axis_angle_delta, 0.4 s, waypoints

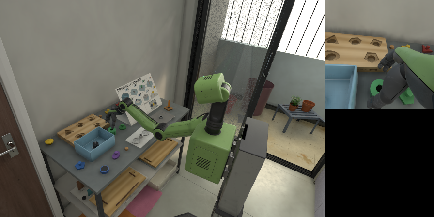R 741 -143 944, 10 35 -93, 87 -48 -8, 76, tips 15 1 125, 24 92 126, 6 92 125, -10 40 66. Base. Camera -29 709 1791, 35 -77 -53, -89 -45 7

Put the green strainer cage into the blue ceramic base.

position: -0.1 -1.3 -1.1; rotation: 0.01 0.00 -1.00 1.5; thumb: 0.0 0.1 0.0; index: 0.0 0.0 0.0; middle: 0.0 0.0 0.0; ring: 0.0 0.0 0.0
base: 0.0 0.0 0.0
